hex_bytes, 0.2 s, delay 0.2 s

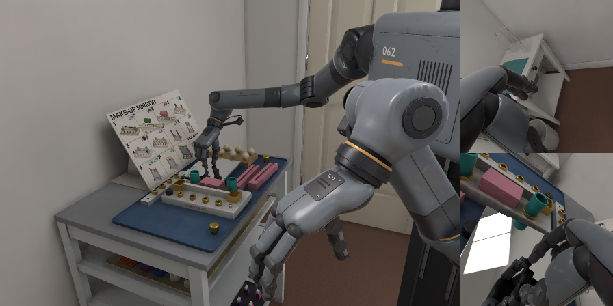R -99 519 1155, -2 100 -3, -64 -3 -77, 18, tips 18 23 123, 26 72 125, 6 43 75, -13 40 66. L 81 303 352, 0 100 0, 96 0 28, 96, tips 17 13 122, 29 -106 123, 6 -107 125, -18 -107 121. Camera 1346, -2 38 92, 100 4 0

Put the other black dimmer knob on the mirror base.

8007FF800800800800BBA800800800800800800800800800800800800800800800800800800000800800800800800800800800800800800800
